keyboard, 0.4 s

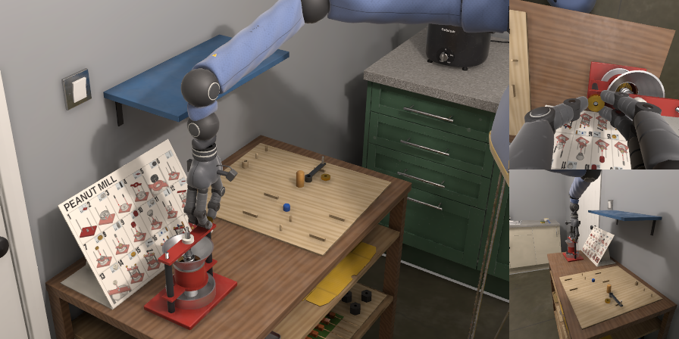R -133 1122 1673, -1 100 0, -49 0 -87, 18, tips 0 -21 177, 15 20 178, -15 19 178. Base. Camera 2129, -1 51 86, 100 1 0

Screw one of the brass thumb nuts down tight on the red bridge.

> d1 s2 e43 x15
